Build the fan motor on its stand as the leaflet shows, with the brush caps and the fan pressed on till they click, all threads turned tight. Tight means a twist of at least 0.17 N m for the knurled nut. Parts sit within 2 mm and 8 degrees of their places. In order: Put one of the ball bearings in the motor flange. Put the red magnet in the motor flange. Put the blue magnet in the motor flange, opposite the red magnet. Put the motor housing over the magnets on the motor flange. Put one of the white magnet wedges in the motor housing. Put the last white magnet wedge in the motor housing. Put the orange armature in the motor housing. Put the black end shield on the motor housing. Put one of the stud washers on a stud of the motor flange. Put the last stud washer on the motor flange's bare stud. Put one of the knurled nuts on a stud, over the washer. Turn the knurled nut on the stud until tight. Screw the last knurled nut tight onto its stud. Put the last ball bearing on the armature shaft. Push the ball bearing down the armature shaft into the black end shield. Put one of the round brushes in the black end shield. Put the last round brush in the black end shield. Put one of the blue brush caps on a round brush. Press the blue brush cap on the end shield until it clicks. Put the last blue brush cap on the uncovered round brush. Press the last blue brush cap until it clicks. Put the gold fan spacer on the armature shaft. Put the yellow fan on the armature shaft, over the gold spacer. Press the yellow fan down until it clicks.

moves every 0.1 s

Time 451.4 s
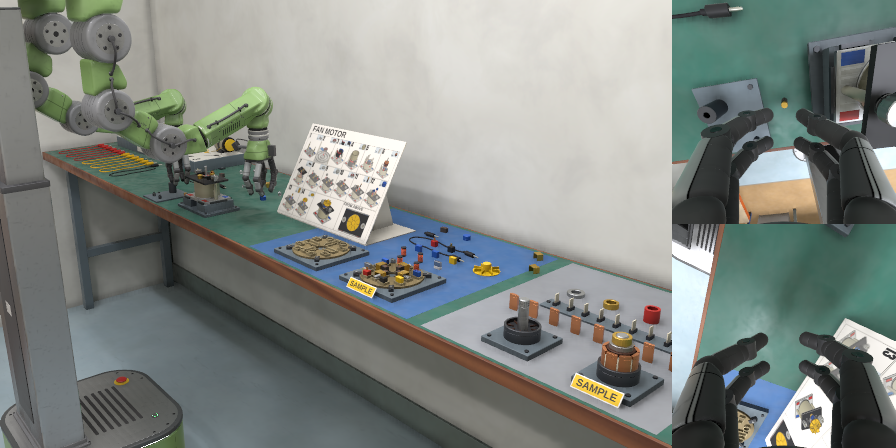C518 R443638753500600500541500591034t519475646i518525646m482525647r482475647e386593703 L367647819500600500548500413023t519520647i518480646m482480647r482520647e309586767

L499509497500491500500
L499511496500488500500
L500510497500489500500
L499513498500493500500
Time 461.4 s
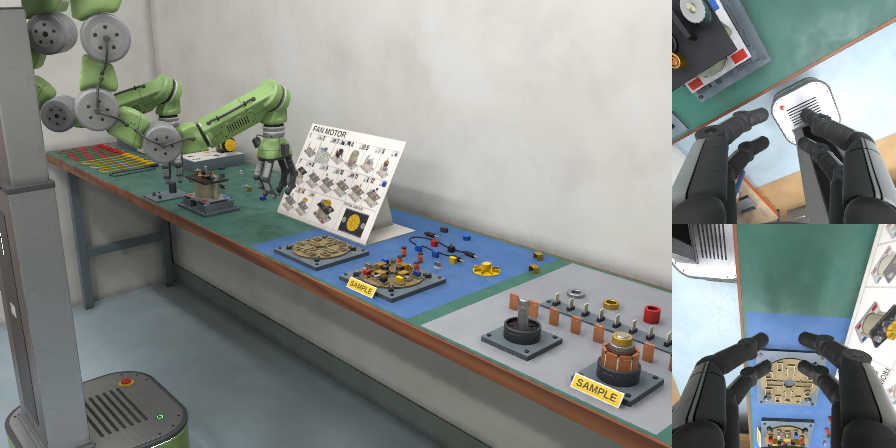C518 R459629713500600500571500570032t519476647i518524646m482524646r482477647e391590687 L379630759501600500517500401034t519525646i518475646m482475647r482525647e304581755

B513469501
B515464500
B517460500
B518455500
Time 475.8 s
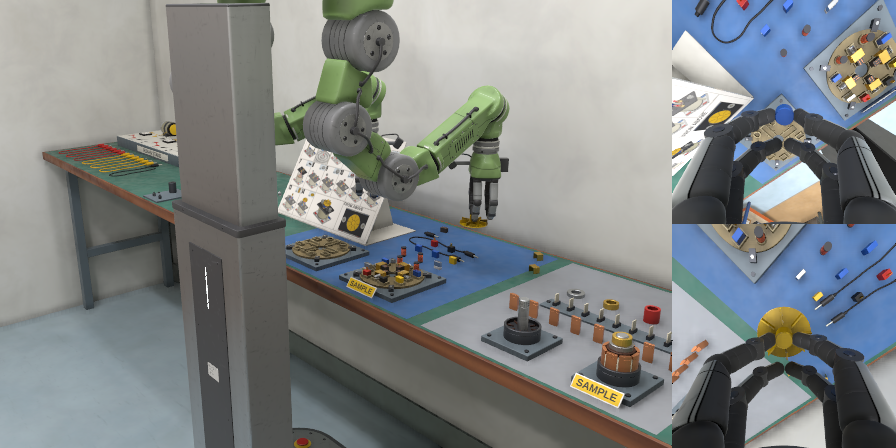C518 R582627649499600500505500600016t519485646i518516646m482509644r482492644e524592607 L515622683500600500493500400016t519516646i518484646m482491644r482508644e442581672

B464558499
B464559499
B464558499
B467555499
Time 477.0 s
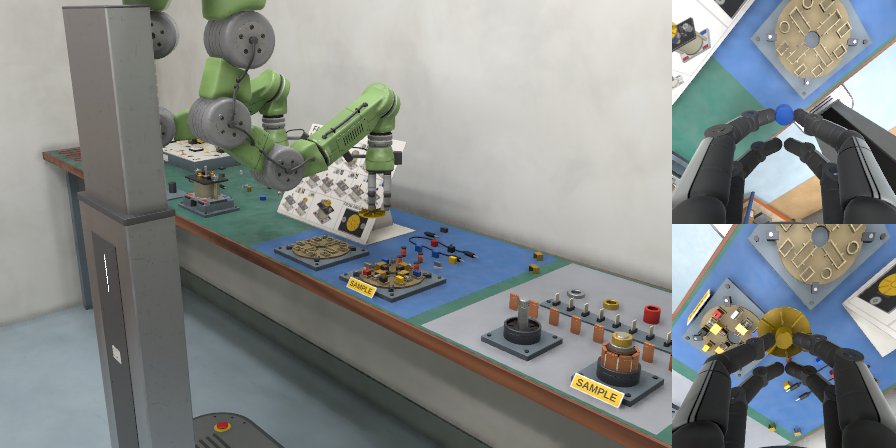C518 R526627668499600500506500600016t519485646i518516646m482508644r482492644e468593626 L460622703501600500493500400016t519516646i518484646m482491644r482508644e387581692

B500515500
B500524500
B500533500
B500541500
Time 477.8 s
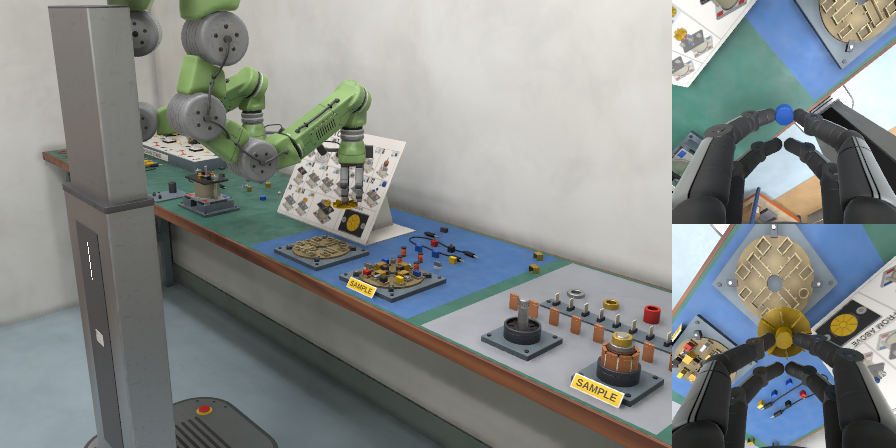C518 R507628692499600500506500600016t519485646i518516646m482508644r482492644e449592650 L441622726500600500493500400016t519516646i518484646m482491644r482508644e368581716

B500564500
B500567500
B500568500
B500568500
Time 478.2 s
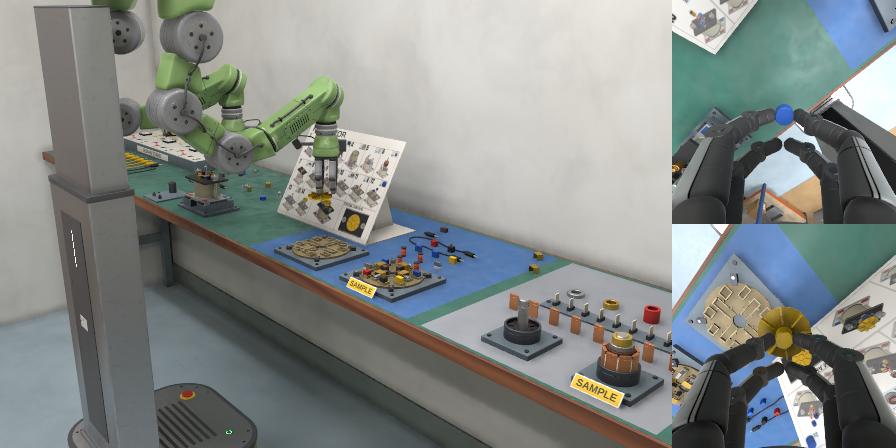C518 R490627714499600500506500600016t519485646i518516646m482509644r482492644e432592672 L424622748500600500493500400016t519516646i518484646m482491644r482508644e350581737

B500566500
B500563500
B500560500
B500556500
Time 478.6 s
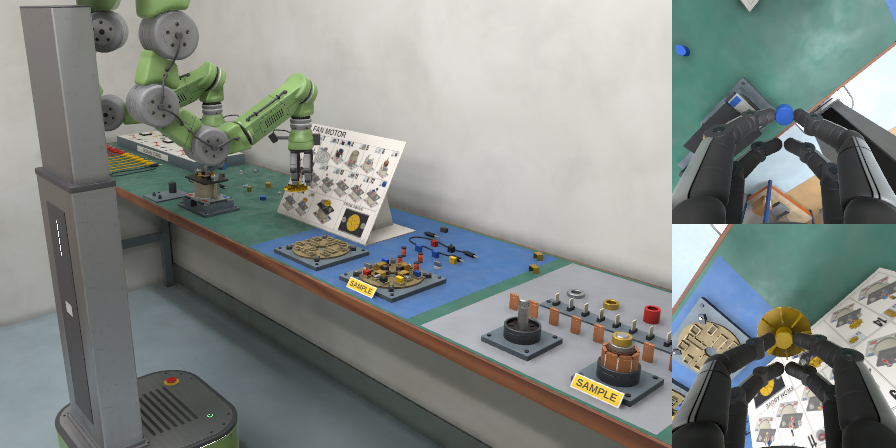C518 R473627735499600500506500600016t519485646i518516646m482508644r482492644e415592693 L406622769500600500493500400016t519516646i518484646m482491644r482508644e333581758

B500550500
B500544500
B500537500
B500530500
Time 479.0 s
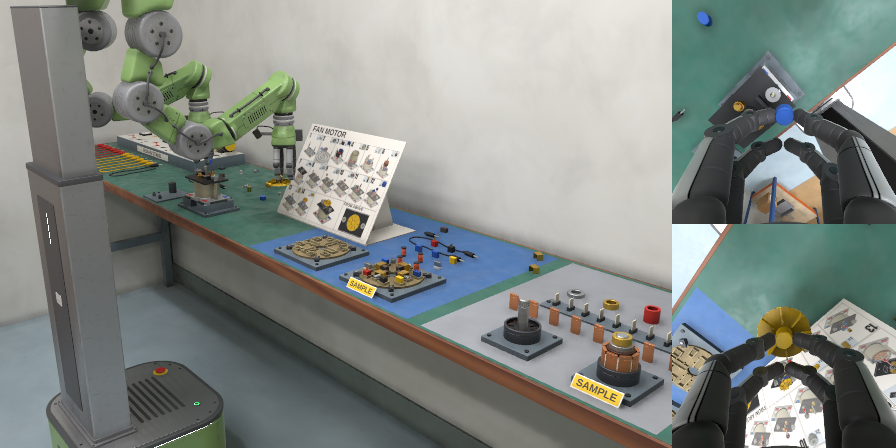C518 R461627749499600500506500600016t519485646i518516646m482509644r482492644e403592708 L395622783500600500493500400016t519516646i518484646m482491644r482508644e321581773

B500522500
B500513500
hold
hold
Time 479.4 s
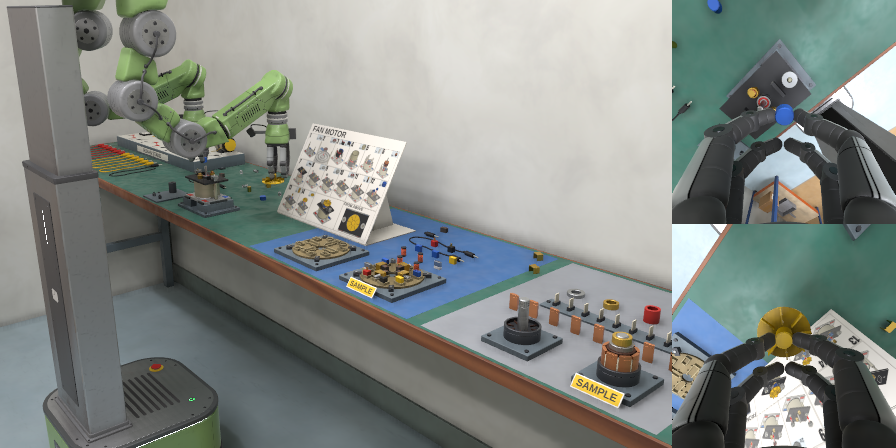C518 R456627755499600500506500600016t519485646i518516646m482509644r482492644e399592713 L390622789501600500493500400016t519516646i518484646m482491644r482508644e317581778

L500499498500499500500 B500500500
L497500501500495500500
L494500504500490500500
L491500505500486500500
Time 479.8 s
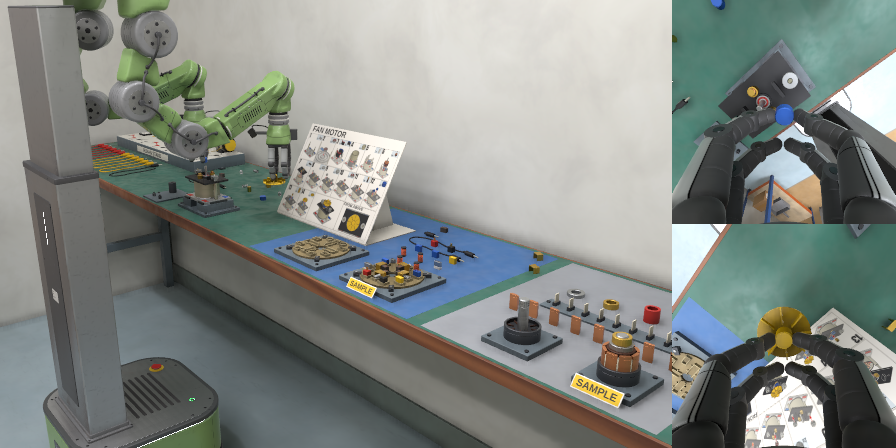C518 R457628754499600500506500600016t519485646i518516646m482509644r482492644e399592713 L390622789500600500500500400016t519516646i518484646m482491644r482508644e316580778

L491501505500483500500
L491507506500484500500
L491513506501488500500
L493518503501493500500
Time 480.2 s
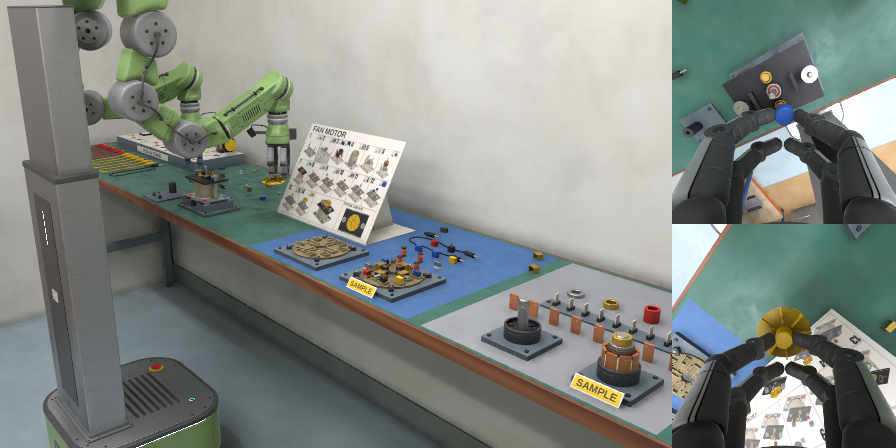C518 R457627755499600500506500600016t519485646i518516646m482508644r482492644e399592713 L387624792500600500520499402016t519516646i518484646m482491644r482508644e313581777

L497519501
L499512500
hold
hold
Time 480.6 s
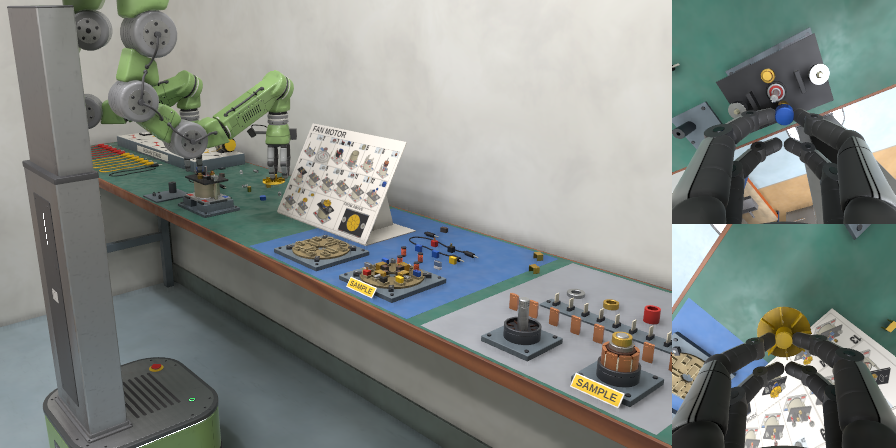C518 R457627755499600500506500600016t519485646i518516646m482509644r482492644e399592713 L386630792500600500524500403016t519516646i518484646m482491644r482508644e312583777

L498504500
L498509501
L498508501
L499505500
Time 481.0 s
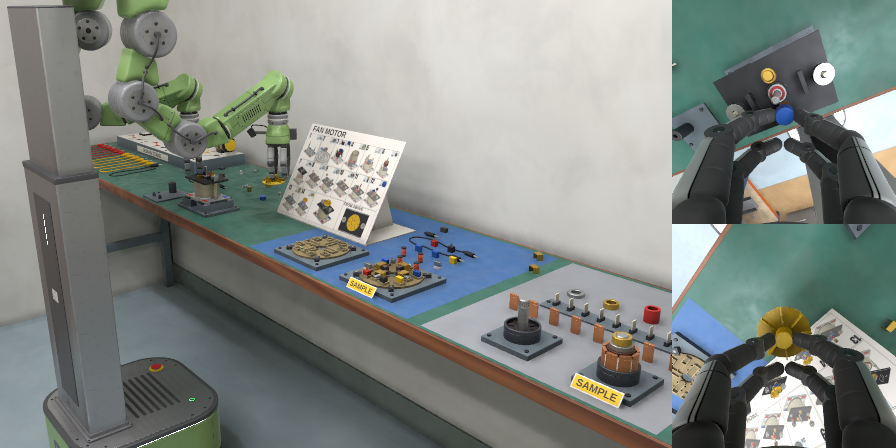C518 R457627754499600500506500600016t519485646i518516646m482508644r482492644e399592713 L385633793500600500524500403016t519516646i518484646m482491644r482508644e311584777

L499504499
L499503499e500504500
Le500504500
hold
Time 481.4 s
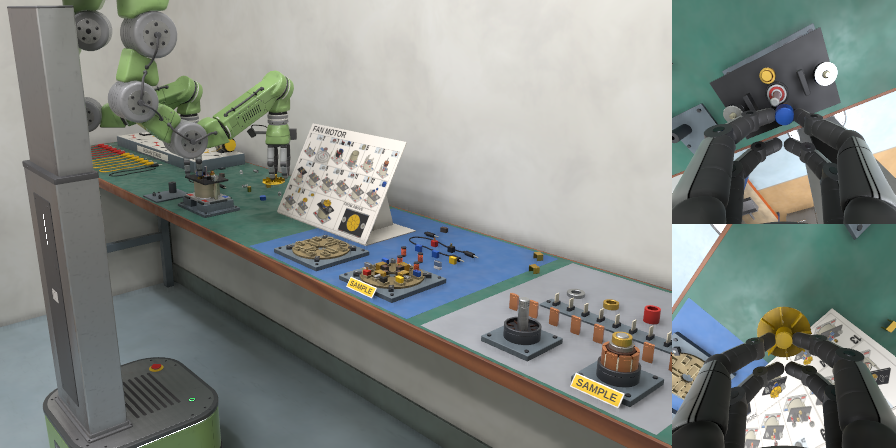C518 R457628754499600500506500600016t519485646i518516646m482508644r482492644e399593713 L385634793500600500524500403016t519516646i518484646m482491644r482508644e311585777

hold
L499500500
Lt500496498i500506499
Lt500499500i500502500
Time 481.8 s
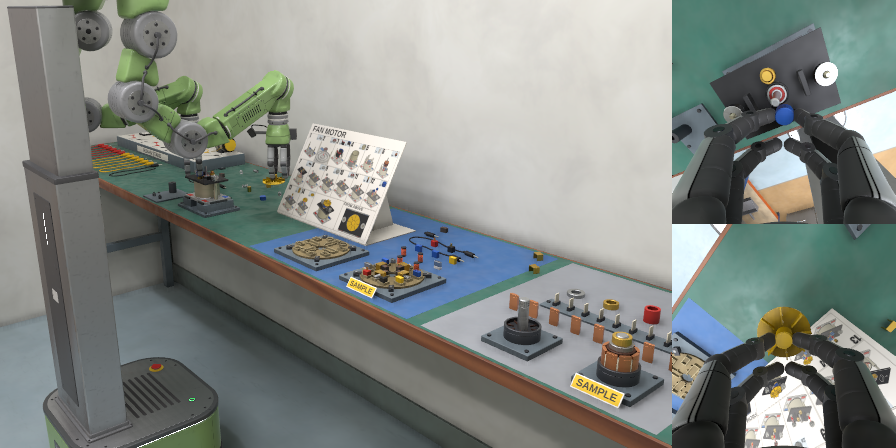C518 R457627754499600500506500600016t519485646i518516646m482508644r482492644e399592713 L385634793500600500524500403016t519516646i518484646m482491644r482508644e311586777

Lt500501500i500499500m500499500r500501500
Lt500501500m500498500r500502500
Lt500502500i500498500m500497500r500503500
Lt500502500i500497500m500497500r500503500
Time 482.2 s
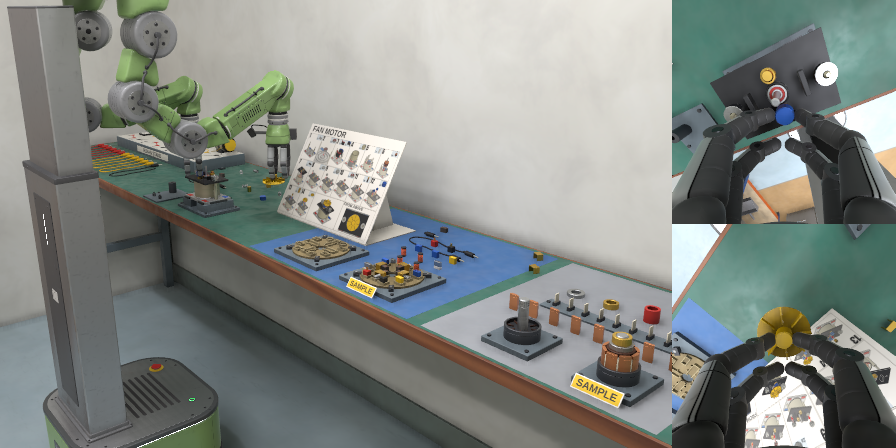C518 R457627754499600500506500600016t519485646i518516646m482509644r482492644e399592713 L385634793500600500524500403019t519518647i518483646m482490644r482509644e311586777

Li500498500
Lm500496501r500506501
Lm500494502r500507502
Lm500494502r500507502
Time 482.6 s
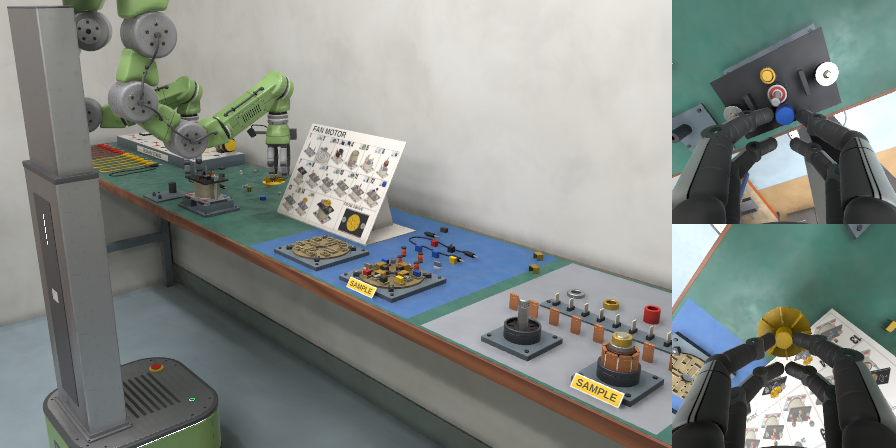C518 R457627754499600500506500600016t519485646i518516646m482509644r482492644e399592713 L385634793500600500524500403023t519520647i518480646m482485645r482515645e311586777

L499498499
L499491499m500497501
L499485499
L499488500r500501500
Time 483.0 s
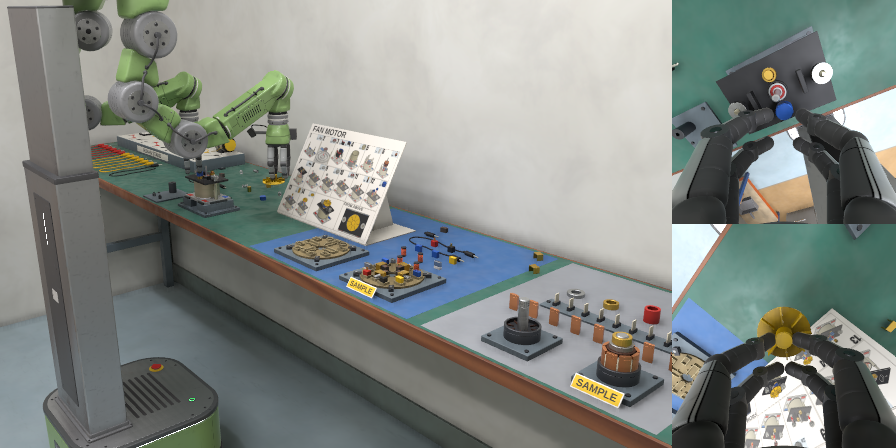C518 R457627754499600500506500600016t519485646i518516646m482509644r482492644e399592713 L385630793500600500524500403023t519520647i518480646m482480646r482519646e311584777

hold
hold
L500500499t500497500i500502500m500502500r500498500
Lt500495500i500504500m500504500r500496500
Lt500495500
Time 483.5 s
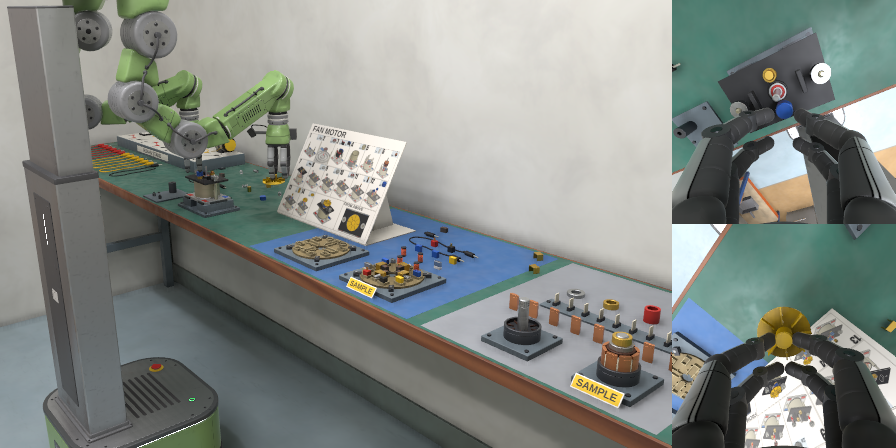C518 R457627754499600500506500600016t519485646i518516646m482508644r482492644e399592713 L385630793500600500524500403019t519517647i518482646m482482646r482518646e312583777

Lt500495500i500504500m500504500r500496500
Lt500495500i500504500m500504500r500496500
Lt500495500i500504500m500504500r500496500
Lt500495500i500504500m500504500r500496500
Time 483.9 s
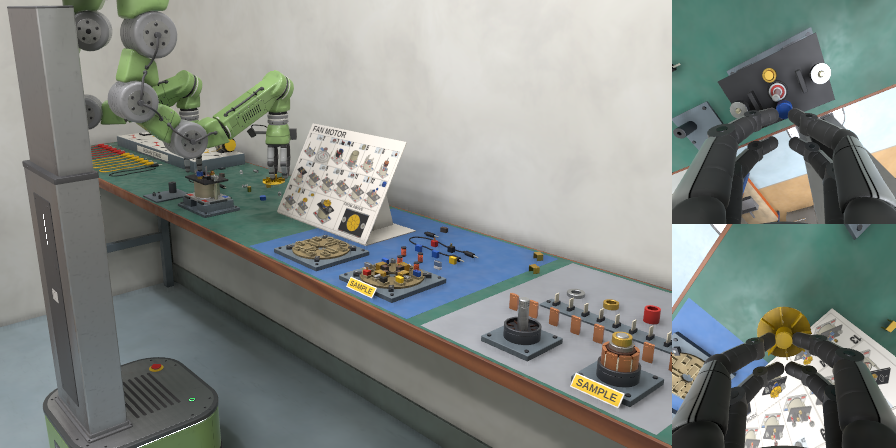C518 R457627754499600500506500600016t519485646i518516646m482509644r482492644e399592713 L385630793500600500524500403008t519511647i518487646m482487646r482513646e312583777

Lt500495500i500504500m500504500r500496500
Lt500495500i500504500m500504500r500496500
Li500504500m500504500r500496500
Li500504500m500504500r500496500
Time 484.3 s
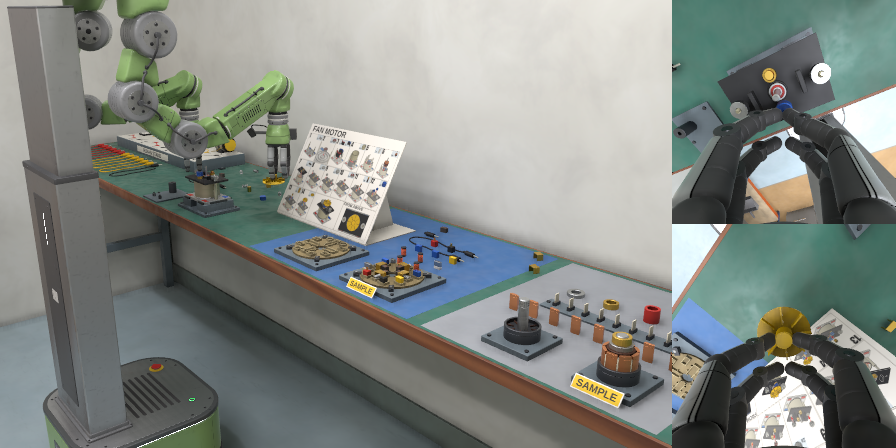C518 R457627754499600500506500600016t519485646i518516646m482508644r482492644e399592713 L385630793500600500524500403000t519505647i518491647m482491646r482509646e312583777

Li500505500m500504500r500496500
Lt500497499i500503499m500502499r500498499
Lt500495498i500506497m500505498r500495498
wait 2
L500499499
hold
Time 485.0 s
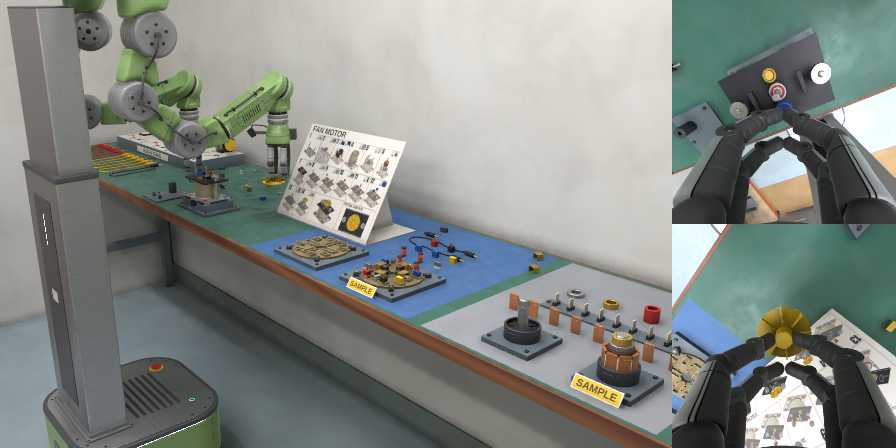C518 R457627754499600500506500600016t519485646i518516646m482508644r482492644e399592713 L386630793500600500524500403000t519505647i518492647m482493646r482506646e312583777

L499500499
L499503499i500505498
L499505500t500497498
L499506500
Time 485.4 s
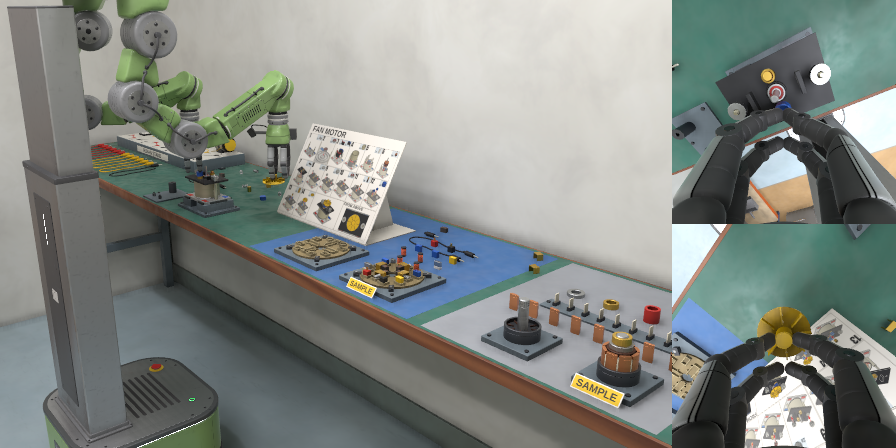C518 R457627754499600500506500600016t519485646i518516646m482508644r482492644e399592713 L386631793500600500524500403000t519505647i518492647m482493646r482506646e312584777

L499507500t500495498i500507497m500506497r500494497
L499509500t500491496i500512494m500512494r500488494
L498511500t500489495i500515493m500514493r500486493
L498513500
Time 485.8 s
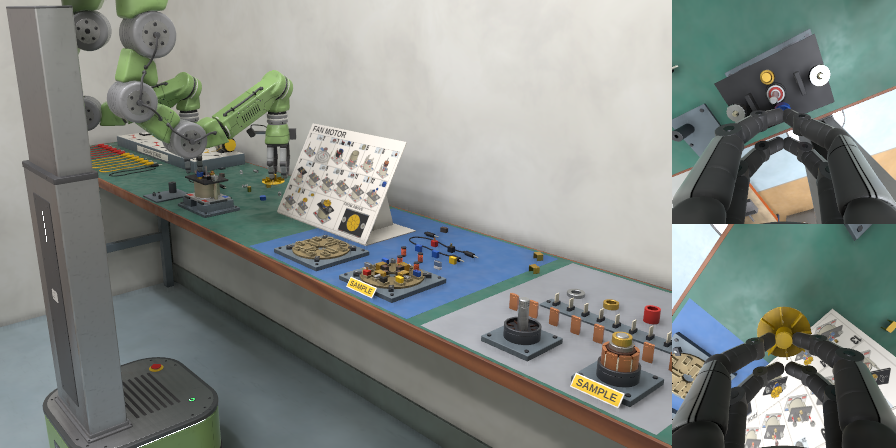C518 R456627754499600500506500600016t519485646i518516646m482508644r482492644e399592713 L386631792502600501523500403000t518504646i518493645m482494646r482506646e311584777

L498514501
hold
hold
hold
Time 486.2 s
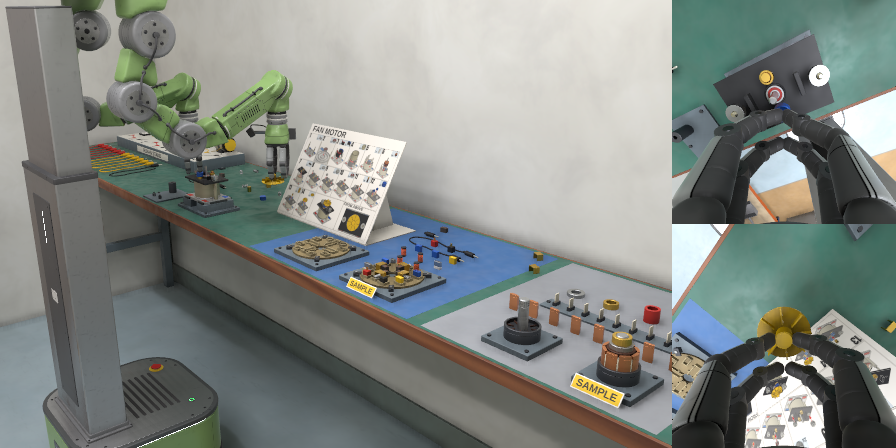C518 R456627754499600501506499600016t519485646i518516646m482508644r482492644e399593713 L386631792503600501523500403000t518503645i518493645m482494646r482505646e311585777

L498502501
L500491503m500513494r500487494
L511479508499499502500t500498499i500507497m500505497r500495497
L525472514t500511500i500493500m500492500r500509500
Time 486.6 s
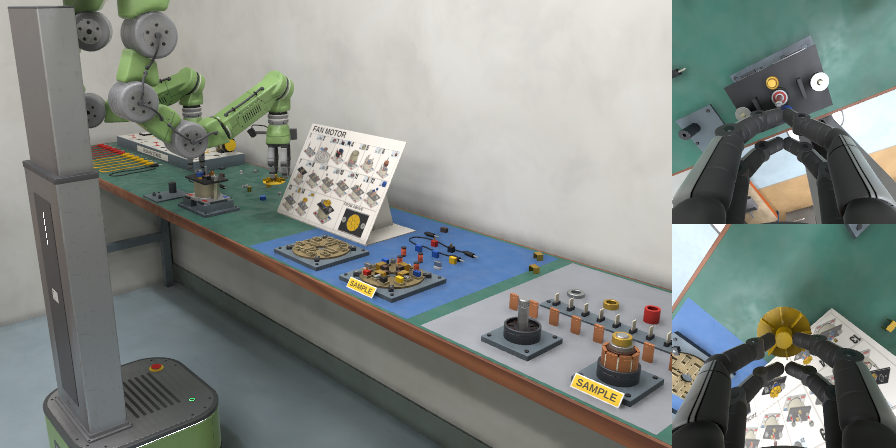C518 R457627755499600500506500600016t519485646i518516646m482508644r482492644e399593713 L389626795500600500524500403000t519505646i518493646m482494646r482506646e314582777

L539480520500498502500t500520501i500484501m500482501r500518501e549490511
L548492525500498503500t500518500i500483501m500482501r500518501e558495515
L552502527500497502500t500511500e557495517
L551511528500497500500t500504500
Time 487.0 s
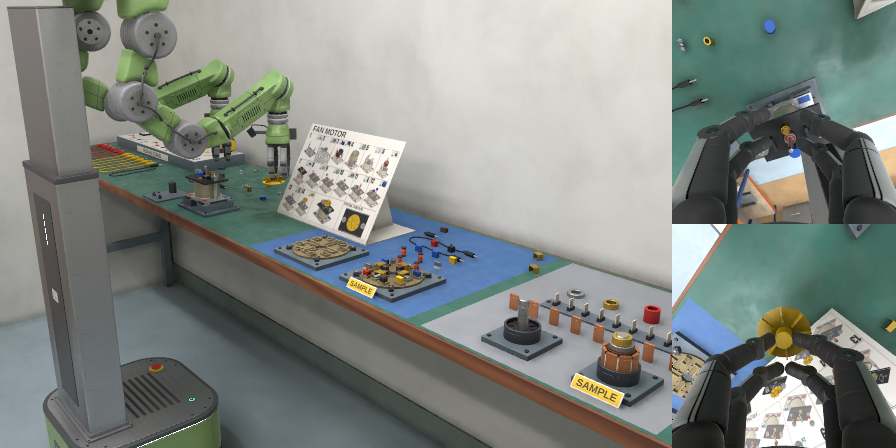C518 R457627754499600500506500600016t519485646i518516646m482508644r482492644e399592713 L409624805496600499528500404031t519524646i518476646m482476646r482524646e336579783

L547522526500497499500
L543531523501498498500
L538537520501498498500
L534539518501498498500
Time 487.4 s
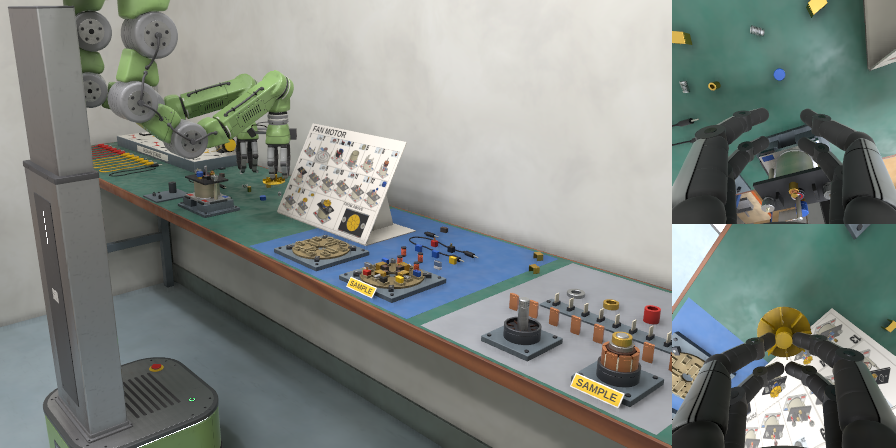C518 R457627754499600500506500600016t519485646i518516646m482508644r482492644e398592713 L425635814496600498530500405033t519525647i518475646m482475646r482525646e354581790

L523534513501498498500
L512527507
L503516502
hold
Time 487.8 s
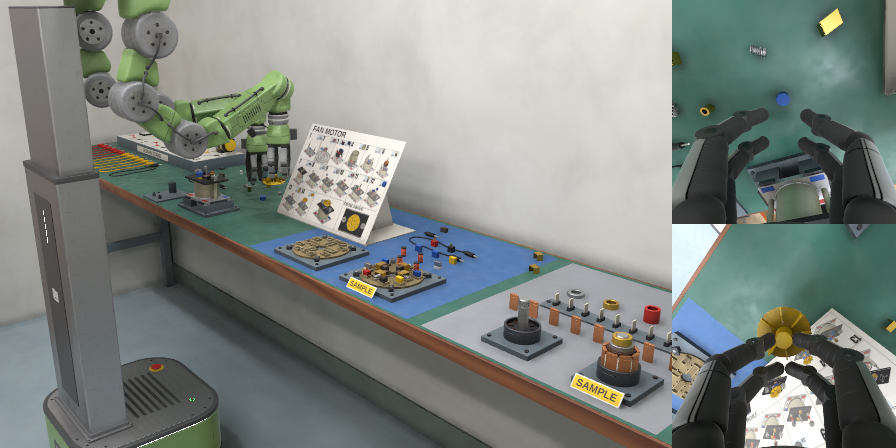C518 R457628754499600500506500600016t519485646i518516646m482508644r482492644e398592712 L432647818497600499532500405033t519525647i518475646m482475646r482525646e361583793

hold
hold
L499510500
L499521500
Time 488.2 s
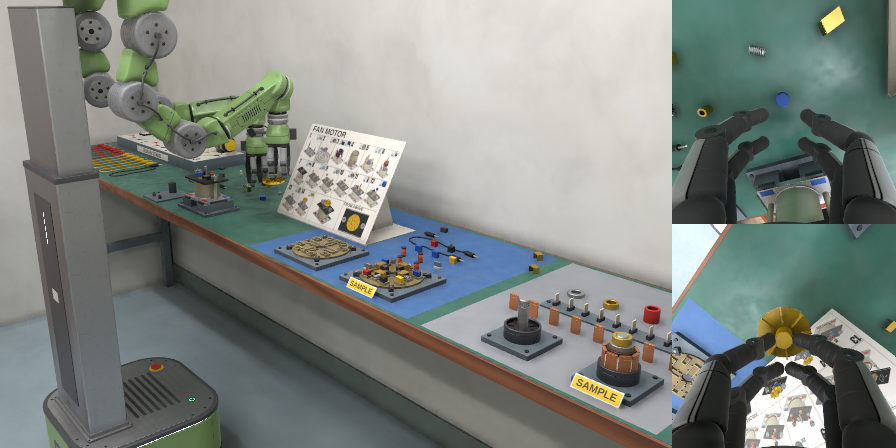C518 R457627754499600500506500600016t519485646i518516646m482508644r482492644e398592713 L431649818497600499532500405033t519525647i518475646m482475646r482525646e360584793

L499528501
L499529501
L499524501
L498516500
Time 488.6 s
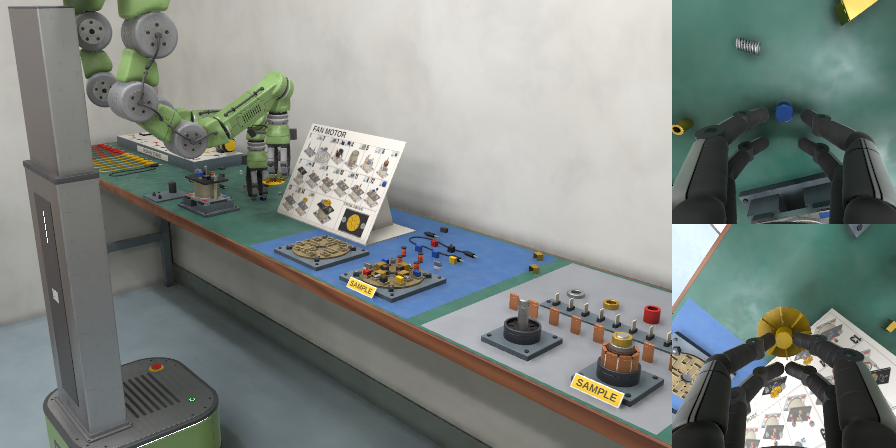C518 R457628754499600500506500600016t519485646i518516646m482509644r482492644e398592713 L431660818497600499532500405033t519525647i518475646m482475646r482525646e361587793

L499507499
hold
hold
Lt500497500i500502500m500502500r500498500
L499500500t500492500i500508500m500508500r500492500
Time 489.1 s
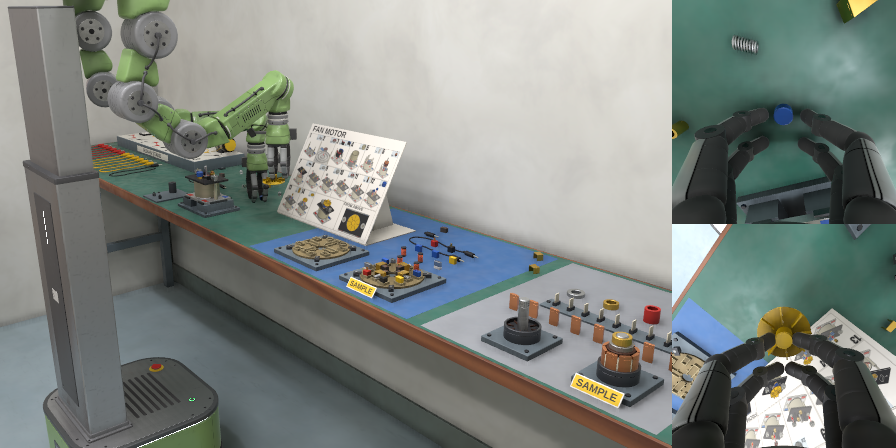C518 R457627754499600500506500600016t519485646i518516646m482509644r482492644e398592713 L431662818498600499532500405033t519525647i518475646m482475646r482525646e361587793

Lt500497500i500502500m500502500r500498500
Lt500496499i500507499m500507499r500493499
Lt500494498i500509497m500509497r500491497
Li500509498
